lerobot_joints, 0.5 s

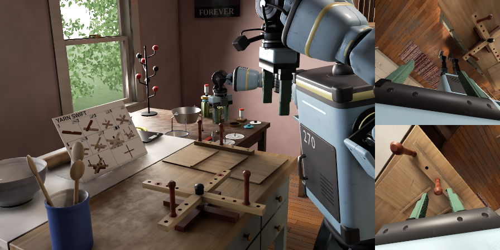R joints 97 98 -86 76 -91 93 -134, 264 -727 164, -1 0 -100, -92 -38 1, 46. L joints 150 53 -97 106 131 -113 60, 307 272 464, 0 0 -100, 0 -100 0, 110. Torso joints 515. Base. Camera 554 1053 645, -7 -96 -27, -100 8 -3
{"right_j1.pos": 96.9, "right_j2.pos": 97.6, "right_j3.pos": -86.3, "right_j4.pos": 76.1, "right_j5.pos": -90.9, "right_j6.pos": 93.1, "right_j7.pos": -134.1, "right_grip.pos": 42, "left_j1.pos": 149.7, "left_j2.pos": 52.6, "left_j3.pos": -96.7, "left_j4.pos": 105.5, "left_j5.pos": 131.1, "left_j6.pos": -113.3, "left_j7.pos": 59.9, "left_grip.pos": 100, "t1.pos": 515.0, "forward.pos": 0.0, "left.pos": 0.0, "turn_left.pos": 0.0}

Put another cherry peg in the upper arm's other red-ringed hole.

{"right_j1.pos": 94.3, "right_j2.pos": 97.6, "right_j3.pos": -89.2, "right_j4.pos": 76.2, "right_j5.pos": -89.2, "right_j6.pos": 87.9, "right_j7.pos": -134.0, "right_grip.pos": 42, "left_j1.pos": 149.6, "left_j2.pos": 52.6, "left_j3.pos": -96.7, "left_j4.pos": 105.5, "left_j5.pos": 131.1, "left_j6.pos": -113.3, "left_j7.pos": 59.9, "left_grip.pos": 100, "t1.pos": 514.9, "forward.pos": -0.1, "left.pos": -0.1, "turn_left.pos": 0.0}
